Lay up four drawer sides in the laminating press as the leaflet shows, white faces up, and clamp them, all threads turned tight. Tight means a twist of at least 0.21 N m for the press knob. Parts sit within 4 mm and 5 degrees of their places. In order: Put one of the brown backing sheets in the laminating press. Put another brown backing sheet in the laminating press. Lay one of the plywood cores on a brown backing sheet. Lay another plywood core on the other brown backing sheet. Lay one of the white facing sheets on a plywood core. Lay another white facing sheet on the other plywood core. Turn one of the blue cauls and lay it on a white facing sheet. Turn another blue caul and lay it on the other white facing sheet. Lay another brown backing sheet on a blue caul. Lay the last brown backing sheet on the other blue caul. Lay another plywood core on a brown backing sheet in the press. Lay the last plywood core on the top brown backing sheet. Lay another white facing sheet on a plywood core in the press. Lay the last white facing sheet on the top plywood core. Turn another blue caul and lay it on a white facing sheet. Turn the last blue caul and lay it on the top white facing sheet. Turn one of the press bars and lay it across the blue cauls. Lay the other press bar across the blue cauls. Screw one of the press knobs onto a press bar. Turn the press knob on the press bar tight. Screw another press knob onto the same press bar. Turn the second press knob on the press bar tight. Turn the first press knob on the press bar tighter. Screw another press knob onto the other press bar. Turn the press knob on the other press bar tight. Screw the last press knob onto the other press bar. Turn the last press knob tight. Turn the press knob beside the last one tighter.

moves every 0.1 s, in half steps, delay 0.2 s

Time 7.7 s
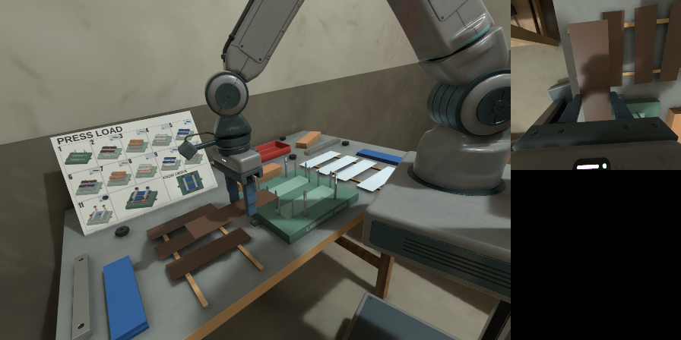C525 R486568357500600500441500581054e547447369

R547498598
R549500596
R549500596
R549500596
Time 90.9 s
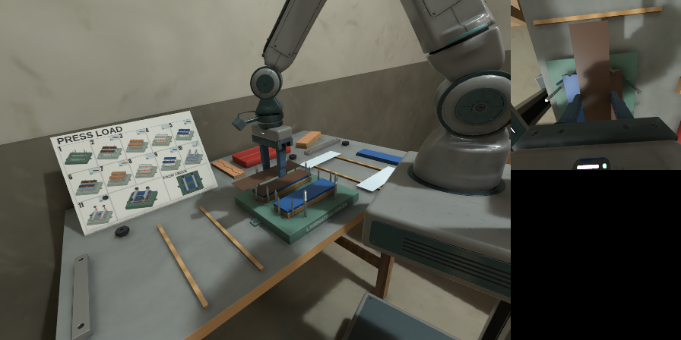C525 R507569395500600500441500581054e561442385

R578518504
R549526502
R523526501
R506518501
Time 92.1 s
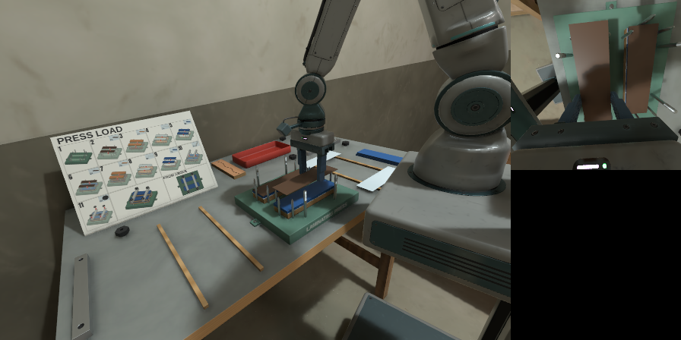C525 R530576397500600500441500581054e569439385

R502542500
R502528500
R500512500
R500504500
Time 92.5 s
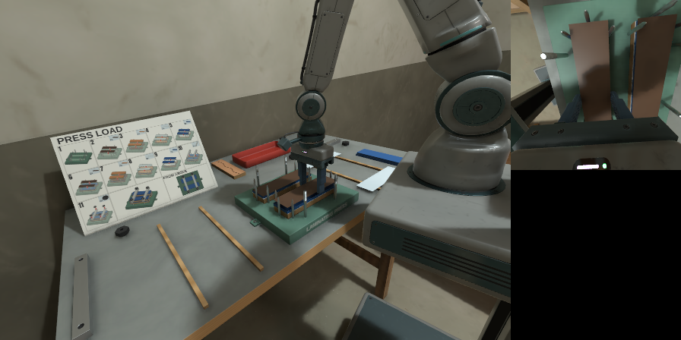C525 R530585397500600500441500581054e559443389

hold
hold
R500500500500500500512
hold
hold
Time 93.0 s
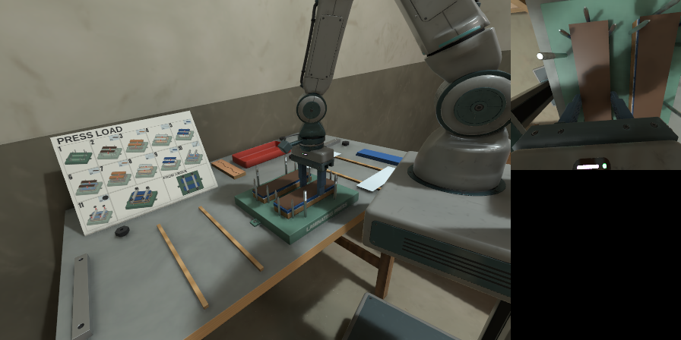C525 R530586397500600500441500581054e558444390

hold
R500492500
R500478500
R500456502500506500500
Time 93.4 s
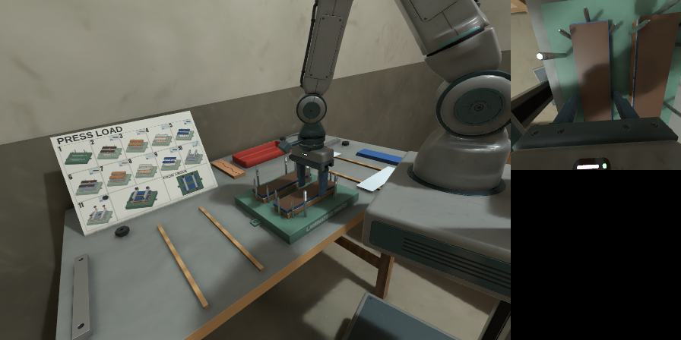C525 R530586397500600500441500581066e558444390

R501436506500520500500
R504430520500536500500
R509438543500548500500
R513460571500554500500
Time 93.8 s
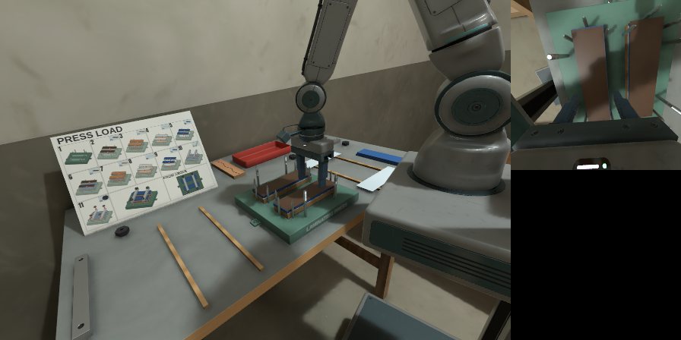C525 R530578397500600500446500584066e566440386

R516482595500554500500
R519496606500552500500
R519500610500552498500
R519500610500552500500
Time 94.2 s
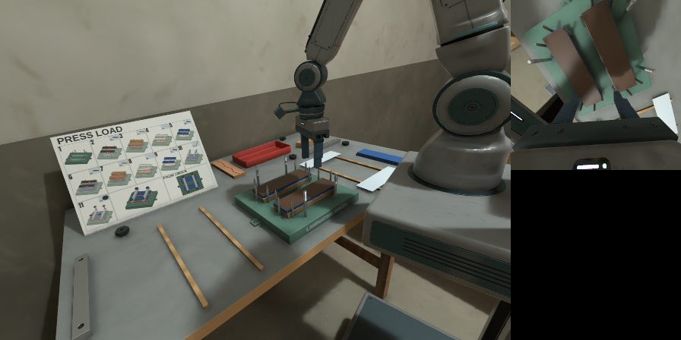C525 R533569410500600500479500598066e574437386

R519500610500552500500
R521500610500552500500
R521500608502554500500
R519502608502554500500e481524543
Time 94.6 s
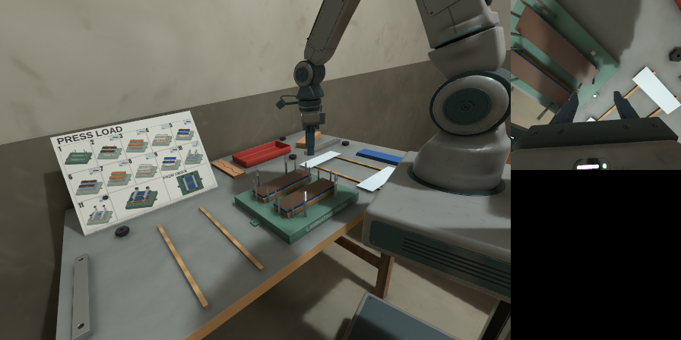C525 R536569433500600500517501599066e573440395

R519500608502552500500
R519500610500550500500
R521500610500552500500
R521502610500552500500
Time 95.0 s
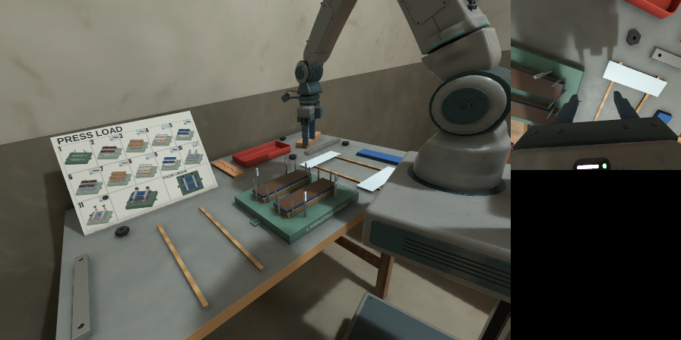C525 R540569455500600500552500585066e570445405

R519502608502552500500
R519500608502552500500
R519500608500552500500
R519500608500552500500
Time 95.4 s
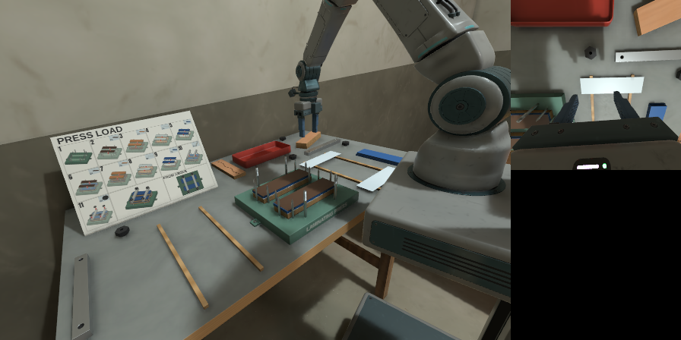C525 R544569478500600500580500560066e567453416

R519502610502552500500
R521502610502552500500
R521500610500552500500
R521502610500552500500
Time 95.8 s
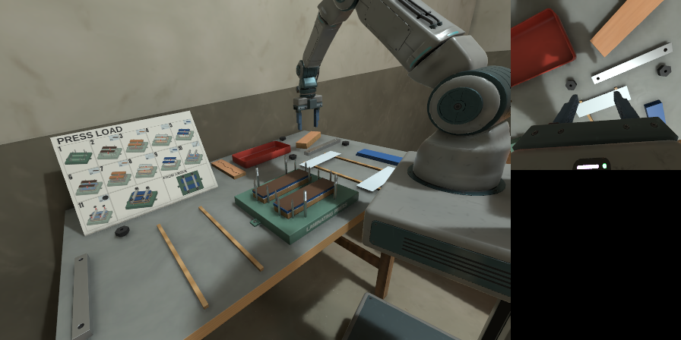C525 R548569501500600500596500527066e565464428

R521502610502552500500
R517512599502552500500
R513528581502552500500
R510548555502548500500
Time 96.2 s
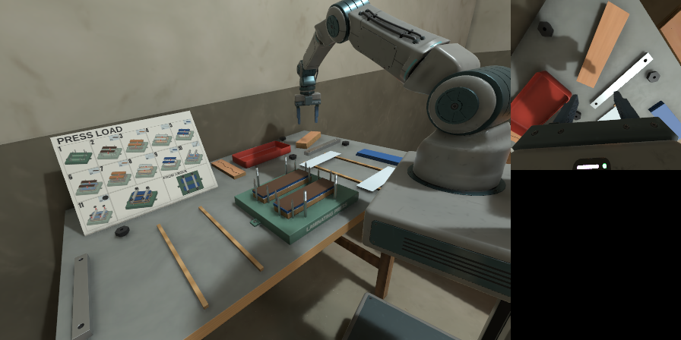C525 R553569523500600499599500489066e565482442

R505562532502544502500
R501560512502534502500
R501546504500524500500
R500528500500514500500
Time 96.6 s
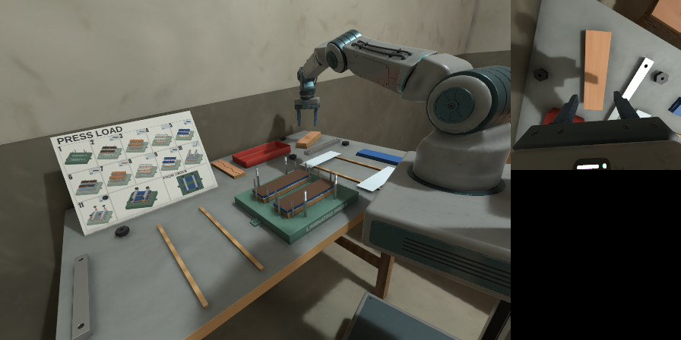C525 R555578536500600500590500456066e568500451

hold
hold
R500498500
hold
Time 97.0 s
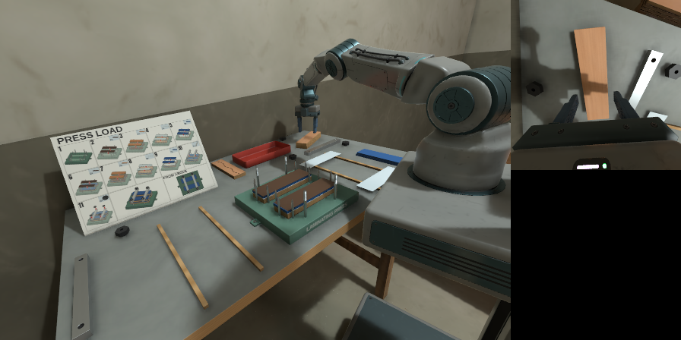C525 R555585536500600500584500445066e568505452

hold
R500514500
R498530500
R498542500
R500540500
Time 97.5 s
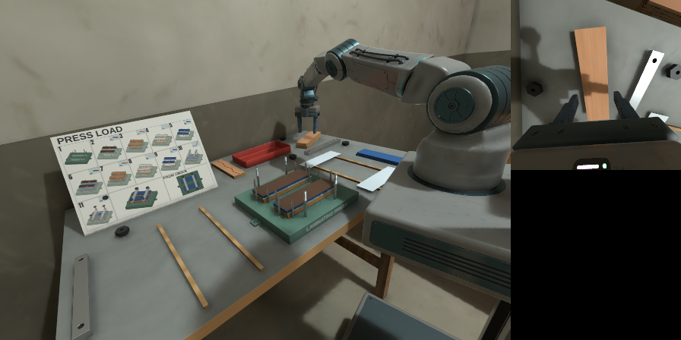C525 R555586536500600500584500445066e568505452

R500532500
R500522502
R500512500
R500504500
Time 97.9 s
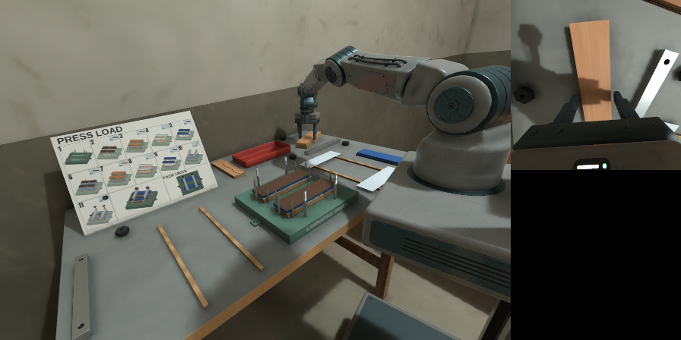C525 R554594536500600500584500445066e568510453

hold
hold
R500500500500500500477
hold
hold
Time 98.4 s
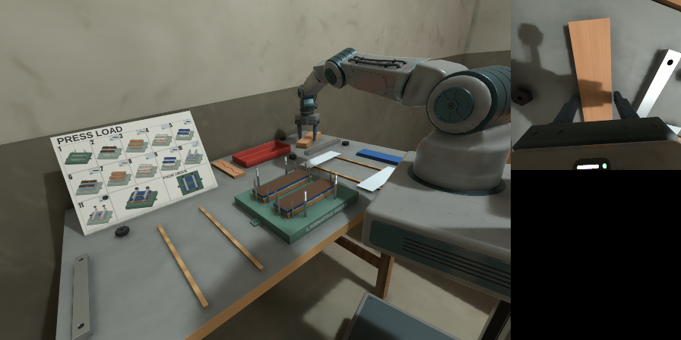C525 R555595536500600500584500445066e568511453

hold
R500496500
R500484500
R500466500
R500444500500502500500
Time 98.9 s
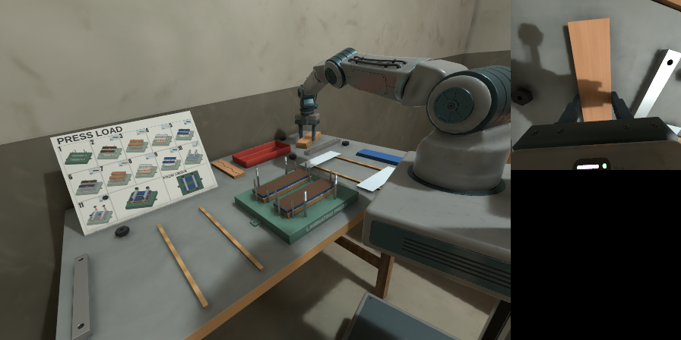C525 R554594536500600500584500445054e568511453

R500424498500504500500
R496408491500506500500
R491404475500506498500
R479422447500508498500
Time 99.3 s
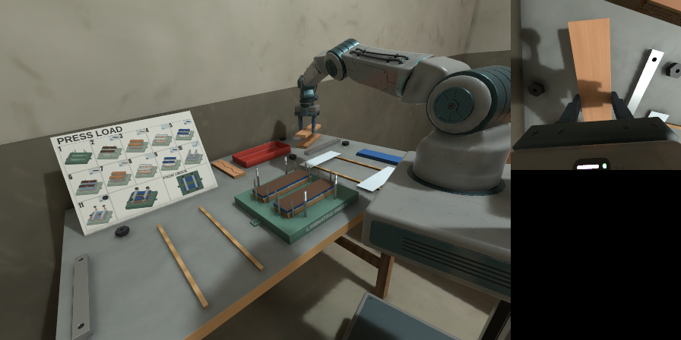C525 R554582536500600500583500444054e568505452

R466448419500508500500
R463474402500508500500e451402424
R462490398500508500500
R462498398500508498500
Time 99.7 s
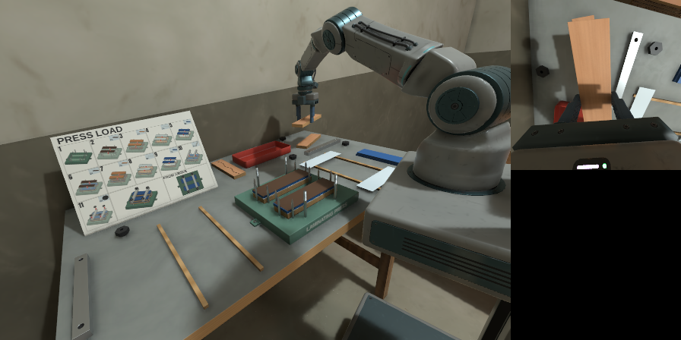C525 R550568524500600500580500439054e563486443

R462498398500508498500
R462498398498506498500
R460500398498506500500
R460500398500506500500
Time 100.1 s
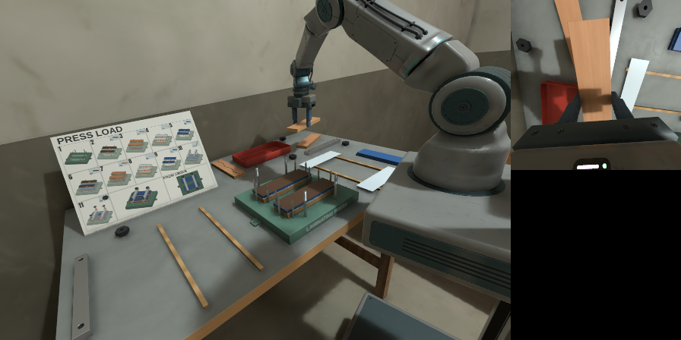C525 R542568503500600501576500435054e555470427

R462498398500508500500
R462498398500508500500
R462498398498508498500
R462498398498506498500
